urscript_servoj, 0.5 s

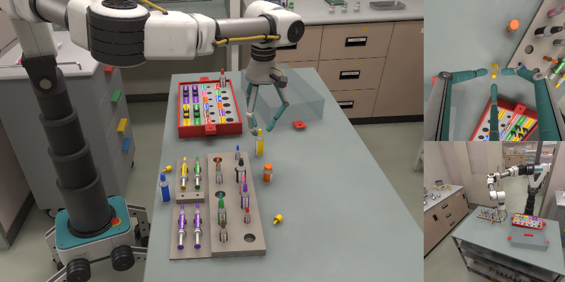R joints 79 66 -87 80 -93 82 36, 538 -432 90, 0 0 -100, -92 38 0, 34, tips 0 -24 199, 20 12 199, -21 11 200. Torso joints 462. Base. Camera 151 -1183 629, 26 78 -57, 94 -34 -4
servoj([1.3775, 1.1569, -1.5208, 1.3884, -1.6263, 1.4294, 0.6260])
rq_move(205)
set_thumb([0.000, -0.024, 0.199])
set_index([0.020, 0.012, 0.199])
set_middle([-0.021, 0.011, 0.200])
set_torso([0.462])
set_base([0.000, 0.000, 0.0000])

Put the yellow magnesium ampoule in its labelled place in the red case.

servoj([1.3556, 1.1387, -1.5883, 1.3673, -1.6263, 1.3392, 0.6292])
set_middle([-0.020, 0.011, 0.200])
set_torso([0.461])
